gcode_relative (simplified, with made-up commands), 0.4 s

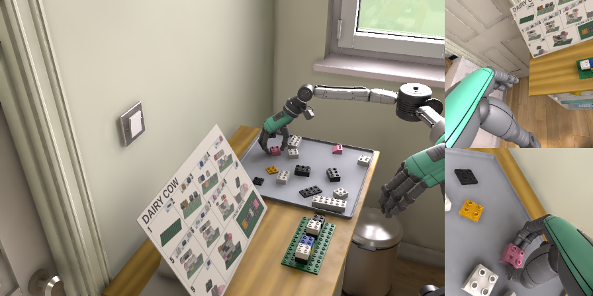R 525 -600 23, 0 0 -100, 99 13 0, 35, tips 15 21 124, 23 72 125, 6 70 125, -10 40 66, -22 39 60. L 349 95 347, 0 0 -100, -100 0 0, 96, tips 15 12 123, 21 -106 124, 4 -106 125, -13 -107 122, -28 -104 102. Base. Camera 691 751 909, 1 -84 -54, -100 2 -5

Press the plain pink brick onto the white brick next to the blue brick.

T1 G91 G1 X-0.1 Y1.4 Z14.2 A0.0 B0.0 C0.0 S27.8
T1 M100 (thumb) 0.2 0.1 0.1
T1 M100 (index) 0.0 -5.1 0.5
T1 M100 (middle) 0.0 -1.3 0.1
